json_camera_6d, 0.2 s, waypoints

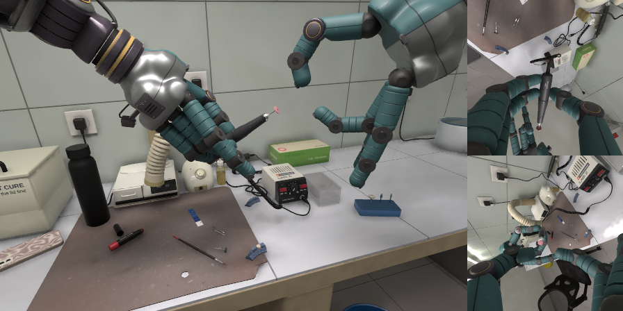R 137 -104 470, -70 41 58, 52 86 2, 44, tips 0 -37 208, 37 164 207, 0 35 210, -37 164 206. L -16 -46 560, 69 47 56, -7 -72 69, 20, tips 0 23 232, 37 -20 234, 0 -24 233, -37 -124 232. Camera 1198, -4 -93 -38
{"right": {"position": [0.137, -0.104, 0.470], "rotation": [0.487, -0.317, 0.814, 0.517, 0.856, 0.024], "gripper": 0.044, "thumb": [0.000, -0.037, 0.208], "index": [0.037, 0.164, 0.207], "middle": [0.000, 0.035, 0.210], "ring": [-0.037, 0.164, 0.206]}, "left": {"position": [-0.016, -0.046, 0.560], "rotation": [-0.723, 0.517, 0.457, -0.074, -0.716, 0.694], "gripper": 0.020, "thumb": [0.000, 0.023, 0.232], "index": [0.037, -0.020, 0.234], "middle": [0.000, -0.024, 0.233], "ring": [-0.037, -0.124, 0.232]}}

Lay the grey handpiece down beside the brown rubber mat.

{"right": {"position": [0.148, -0.106, 0.464], "rotation": [0.477, -0.315, 0.821, 0.518, 0.855, 0.028], "gripper": 0.044, "thumb": [0.000, -0.037, 0.208], "index": [0.037, 0.164, 0.207], "middle": [0.000, 0.035, 0.210], "ring": [-0.037, 0.163, 0.206]}, "left": {"position": [-0.017, -0.046, 0.560], "rotation": [-0.725, 0.509, 0.464, -0.060, -0.717, 0.694], "gripper": 0.006, "thumb": [0.000, -0.002, 0.220], "index": [0.037, -0.007, 0.229], "middle": [0.000, 0.003, 0.221], "ring": [-0.037, -0.125, 0.232]}}
